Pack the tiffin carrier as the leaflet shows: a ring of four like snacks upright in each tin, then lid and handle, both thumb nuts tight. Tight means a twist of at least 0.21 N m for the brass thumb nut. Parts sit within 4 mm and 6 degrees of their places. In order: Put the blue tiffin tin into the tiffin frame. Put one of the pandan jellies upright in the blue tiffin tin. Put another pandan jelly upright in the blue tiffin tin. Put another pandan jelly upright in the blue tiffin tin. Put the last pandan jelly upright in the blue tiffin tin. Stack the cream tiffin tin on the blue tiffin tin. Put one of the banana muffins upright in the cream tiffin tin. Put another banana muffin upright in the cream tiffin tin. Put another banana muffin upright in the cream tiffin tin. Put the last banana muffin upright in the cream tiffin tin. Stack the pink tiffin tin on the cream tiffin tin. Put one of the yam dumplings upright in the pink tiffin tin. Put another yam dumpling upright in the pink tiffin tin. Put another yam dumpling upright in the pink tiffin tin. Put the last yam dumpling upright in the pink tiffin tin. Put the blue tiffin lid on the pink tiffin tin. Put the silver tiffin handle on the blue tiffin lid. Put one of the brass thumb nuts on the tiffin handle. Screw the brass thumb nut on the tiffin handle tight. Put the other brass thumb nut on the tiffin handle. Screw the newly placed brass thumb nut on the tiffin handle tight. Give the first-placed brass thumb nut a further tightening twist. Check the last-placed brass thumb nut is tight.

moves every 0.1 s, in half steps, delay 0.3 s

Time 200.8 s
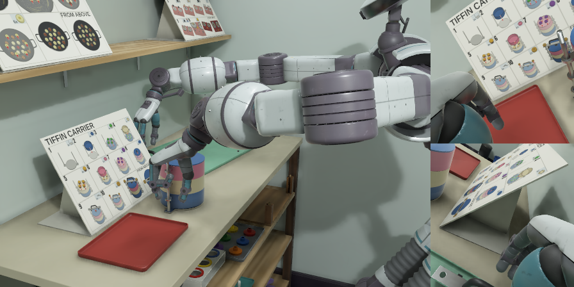C517 R435633685501600499446499416040t521528653i530588655m506588655e555565709 L470627544500600499597500476028t521475653i522409655m509446593e548542439

R496516499502498501500e498500495
R496528499502498501500t500502500i500497500m500497500e495506492
R497532497t500505500i500493500m500494500
R498526499t500508500i500490500m500491500
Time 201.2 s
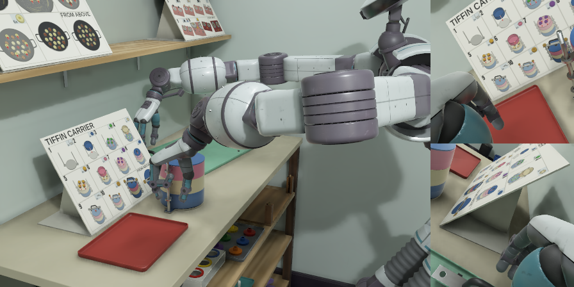C517 R435633685501600500447500416040t521528653i530588655m506588655e555565710 L470627544500600499597500476028t521475653i522409655m509446593e549542439

R500516500t500510500i500494500m500495500
Rt500505500i500494500m500494500
Rt500503500i500496500m500496500
Rt500503500i500494500m500494500
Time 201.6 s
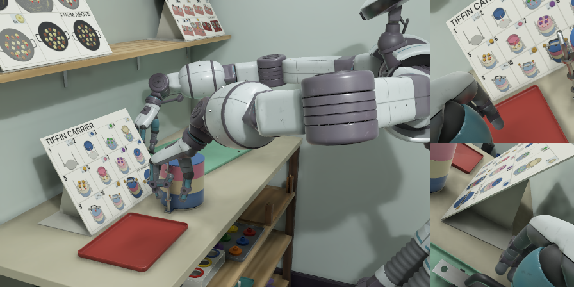C517 R434639684500600500447500415033t521531653i530584655m506584655e554567708 L470627544500600499597500476028t521475653i522409655m509446593e549543438

Ri500494500m500494500
Rt500504500i500494500m500494500
Rt500504500i500494499m500494499
Rt500504500i500493499m500494499
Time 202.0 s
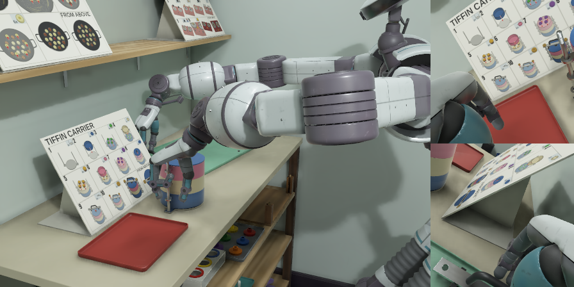C517 R434640684500600500447500415018t522538653i530576655m506576655e554568708 L470626544500600499597500476028t521475653i522409655m509446593e549543438

Rt500502499i500497499m500499499
Rt500508497i500495498m500499499
Rt501513496i500493497m500498498
Rt501513496m500496498
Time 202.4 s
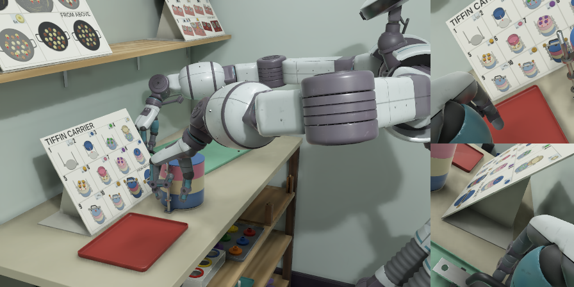C517 R434640684500600500447500415009t522541654i530570655m506570655e554568708 L470627544500600499597500476028t521475653i522409655m509446593e549543438

Ri499492497
hold
hold
R500484500
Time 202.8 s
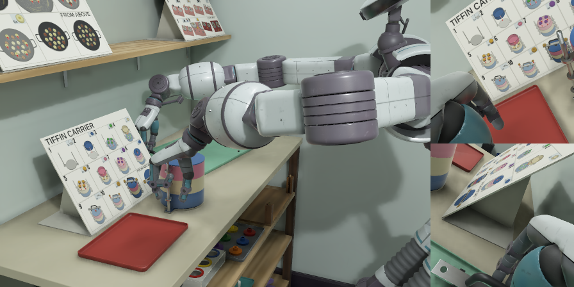C517 R434640684500600500447501415008t521542653i530569655m506570654e554568708 L470627544500600499597500476028t521475653i522409655m509446593e549543438

R503470499500502500500
R516462491501514503500
R533466480500526500500
R548462475500534500500e564448573
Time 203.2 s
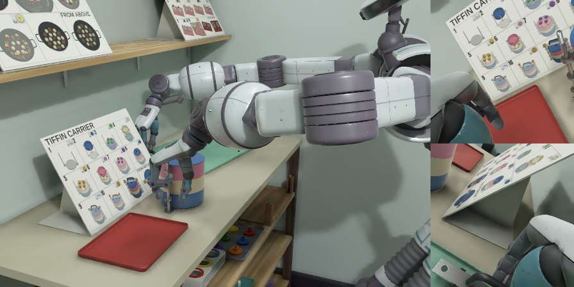C517 R434640684500600500447501415008t521542653i529569654m505570654e554567708 L470627544500600499597500476028t521475653i522409655m509446593e549543438

R554460471499536502500e564436567
R554462469497538501500e562434558
R553462467497538501500e554432544
R555466467497538501500e550432536
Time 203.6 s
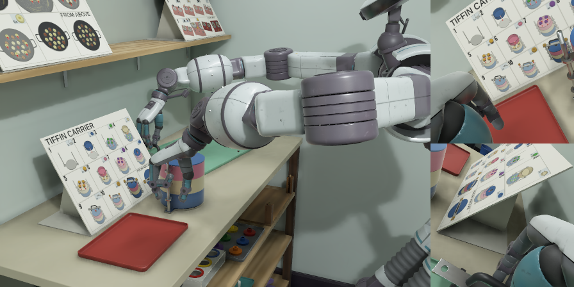C517 R440632681500600501434501425008t521542653i529569654m505570654e563560719 L470627544500600499597500476028t521475653i522409655m509446593e549543438

R553460469497538501500e544424525
R554464469498538499500
R551460466498540499500
R549462461498540499500
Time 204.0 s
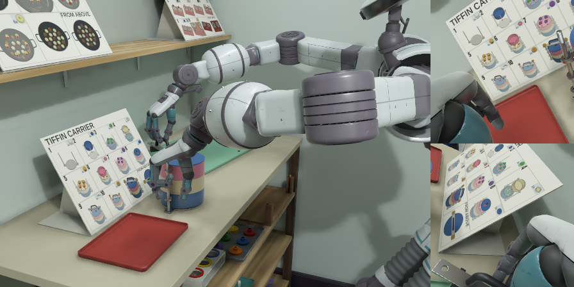C517 R451624674499600501416500446008t521542653i529569654m505570654e575545729 L470626544500600499597500476028t521475653i522409655m509446593e549543438

R543462459498538499500
R539460455500538500500
R535462451501540498500e497454484
R532460448501540498500e488456476
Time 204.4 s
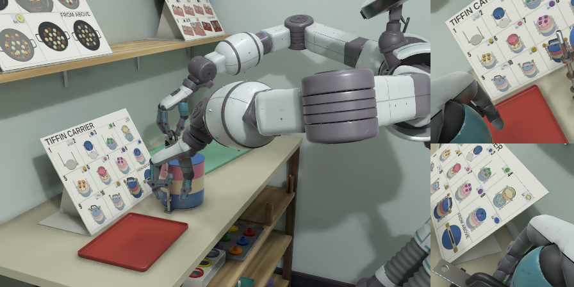C517 R462616667499600500404499472008t521542653i529569654m505570654e582531731 L470627544500600499597500476028t521475653i522409655m509446593e548542439

R527462446501540498500e481458471
R522462442501538498500e469464463
R518462441501538498500e465460457
R515468437501540498500e456462447
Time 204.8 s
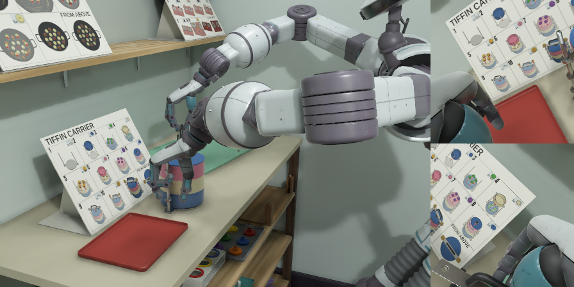C517 R470609658499600500400499500008t521542653i529569654m505570654e582522729 L470627544500600499597500476028t521475653i522409655m509446593e549543438

R508464433500538500500e452460439
R503462424501526498500e452462435
R500458415501514498500e455464434
R497454405e456464430
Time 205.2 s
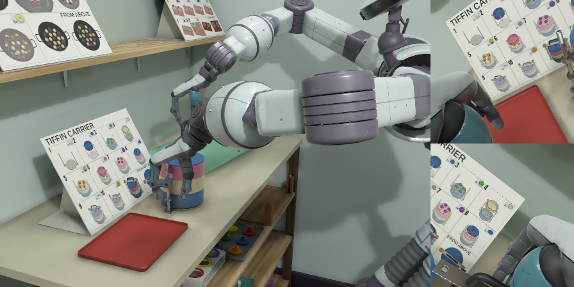C517 R474601646499600500404499528008t521542653i529569654m505570654e576514721 L470626544500600499597500476028t521475653i522409655m509446593e549543438

R495454400e459464429
R496456398e457472426
R496466404e461476428
R495496423
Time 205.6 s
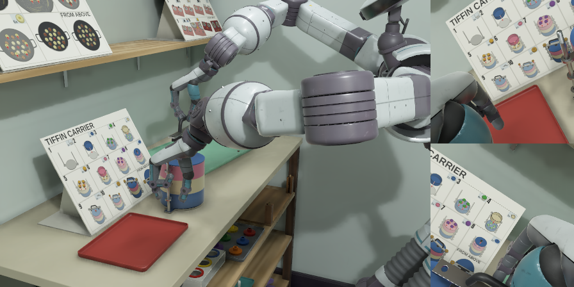C517 R474592629499600500408499540008t521542653i529569654m505570654e567507708 L470627544500600499597500476028t521475653i522409655m509446593e549543438

R496526447
R500542472500500500500
R499542491
R501528498
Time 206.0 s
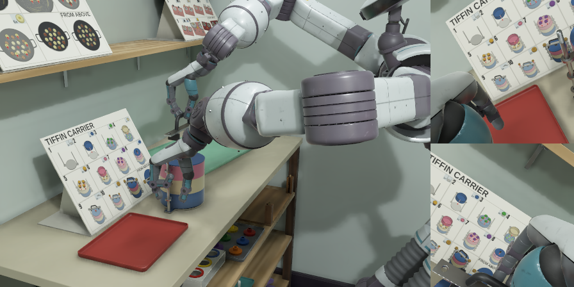C517 R473587609499600500408499540008t521542653i529569654m505570654e558502693 L470627543500600499597500476028t521475653i522409655m509446593e548543438

hold
R502500501
hold
hold
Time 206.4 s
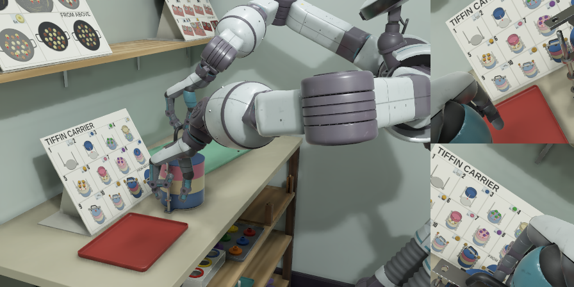C517 R473594606500600500408500540008t521542653i529569654m505570654e554506690 L470627544500600499597500476028t521475653i522409655m509446593e549543438

hold
R495512502498502495500e496502494
R490522503497504490500
R493518502499504491500
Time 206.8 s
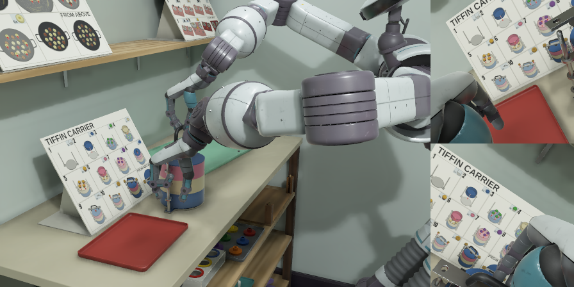C517 R473595606499600500408499540008t521542653i529569654m505570654e554506691 L470627544500600499597500476028t521475653i522409655m509446593e549543438

hold
hold
hold
hold
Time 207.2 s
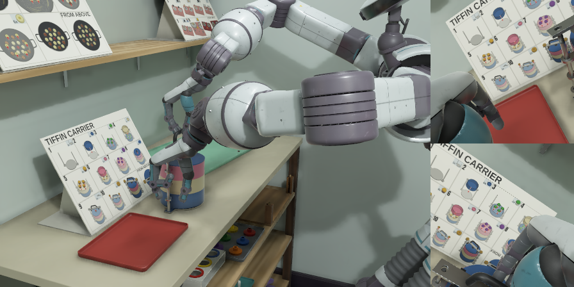C517 R472598606505600499409505542008t521542653i529569654m505570654e553508690 L470627544500600499597500476028t521475653i522409655m509446593e549543438

hold
R498502499499500502500
R500504500500498506500
R500506500502496507500
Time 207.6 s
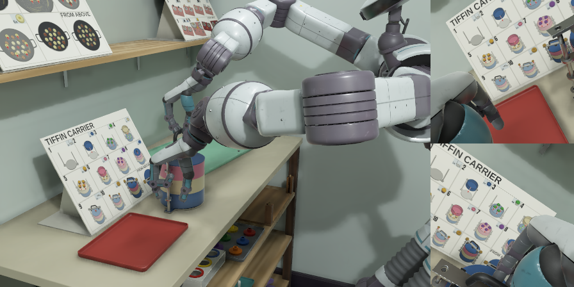C517 R472598606504600499409504542008t521542653i529569654m505570654e553508689 L470626544500600499597500476028t521475653i522409655m509446593e549543438

hold
R498500499501498503500
R500500500500498500500
R502502501500500500500
